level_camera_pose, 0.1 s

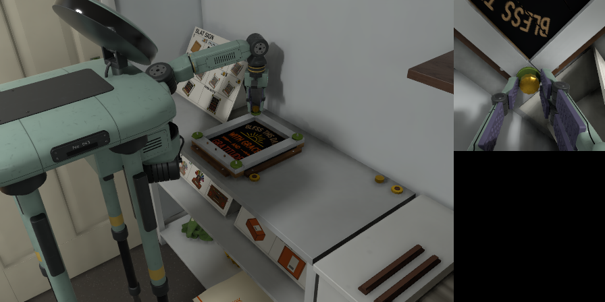R 75 780 1498, -3 100 3, -99 -3 16, 31. Base. Camera 848, -3 55 84, 100 5 0
R519695624497600503401497516031 B500500500

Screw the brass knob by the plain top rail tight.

R519695624497600504406499466031
